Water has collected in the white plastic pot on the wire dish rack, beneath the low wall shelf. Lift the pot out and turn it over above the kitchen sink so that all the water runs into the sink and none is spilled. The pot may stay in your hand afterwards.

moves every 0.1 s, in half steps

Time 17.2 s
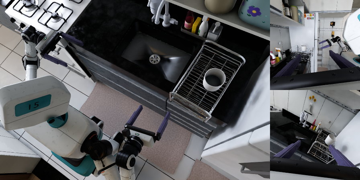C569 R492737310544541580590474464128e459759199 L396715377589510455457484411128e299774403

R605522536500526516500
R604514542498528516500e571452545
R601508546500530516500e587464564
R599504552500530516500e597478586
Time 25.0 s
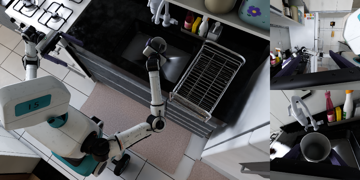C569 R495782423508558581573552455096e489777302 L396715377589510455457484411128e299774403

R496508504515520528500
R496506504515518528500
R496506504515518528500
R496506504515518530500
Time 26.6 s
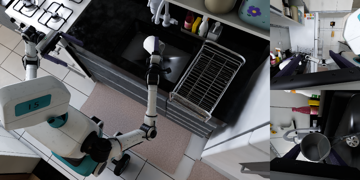C569 R493782425507524597480596478096e476804295 L396715377589510455457484411128e299774403

R498488502518506532500
R500488500516504534500
R500486500516504534500
R500486500518504532500e480518500
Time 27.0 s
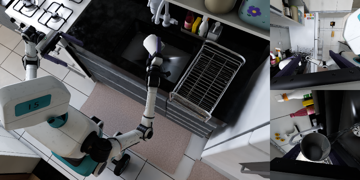C569 R493780426506513599456589491096e470809296 L396715377589510455457484411128e299774403

R498484500518502532500
R500482498516500532500
R500482498516500534500
R500482498518498534500
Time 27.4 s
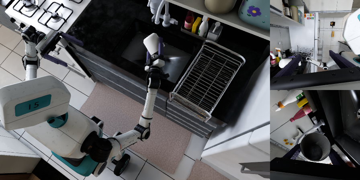C569 R492776425506501600435576503096e466812296 L396715377589510455457484411128e299774403

R500480500518498532500
R500480500518498532500
R498478498518496534500
R500476498516494532500
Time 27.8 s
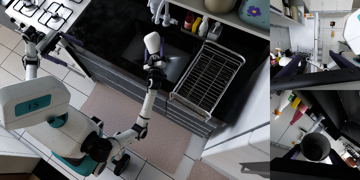C569 R492771425505488599416552511096e461815298 L396715377589510455457484411128e299774403

R500474498516494532500
R498474498518494532500
R498474498518494532500
R500474498517492530500
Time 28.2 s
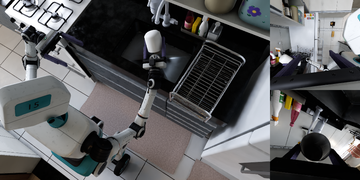C569 R492766425505476597405528512096e457816300 L396715377589510455457484411128e299774403

R500474496515492528500
R500478498514492522500
R498484498510494517500
R500488498507496511500
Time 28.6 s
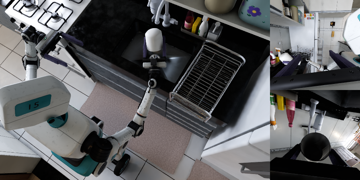C569 R492761424504468594401510508096e455816302 L396715377589510455457484411128e299774403

R498492500505498507500
hold
R500498500
hold
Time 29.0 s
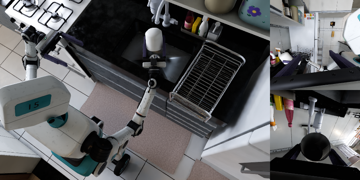C569 R492760424505466594401507507096e454816303 L396715377589510455457484411128e299774403

hold
hold
hold
hold
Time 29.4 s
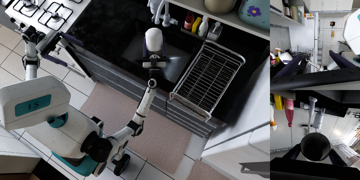C569 R492760424505466594401507507096e454816303 L396715377589510455457484411128e299774403

hold
hold
hold
hold
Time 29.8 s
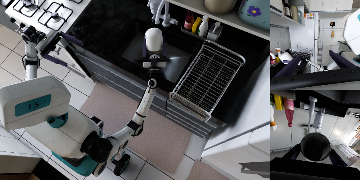C569 R492760424505466594401507507096e454816303 L396715377589510455457484411128e299774403

hold
hold
hold
hold
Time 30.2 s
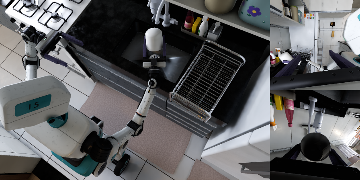C569 R492760424505466594401507507096e454816303 L396715377589510455457484411128e299774403

hold
hold
hold
hold
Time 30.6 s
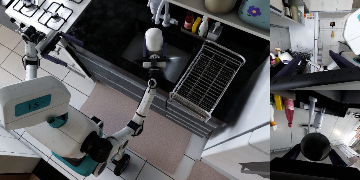C569 R492760424505466594401507507096e454816303 L396715377589510455457484411128e299774403

done
